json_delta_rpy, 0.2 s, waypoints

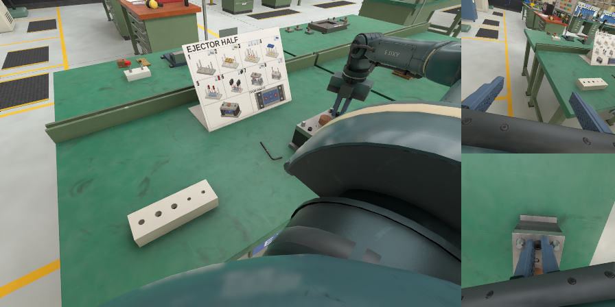R 239 -727 102, 0 0 -100, -100 -10 0, 12. L 277 391 265, 79 -53 -32, -56 -83 0, 110. Base. Head -46 45. Camera 86 -57 498, 49 -51 -71, -72 -70 0

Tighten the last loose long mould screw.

{"right": {"position": {"x": 0.7, "y": -2.1, "z": 0.0}, "rotation": {"roll": -0.4, "pitch": -0.3, "yaw": -28.0}, "grip": 0.06}, "left": {"position": {"x": 0.2, "y": -0.4, "z": 0.1}}, "base": {"forward": -0.2, "left": -0.1, "turn_left": 0.0}}
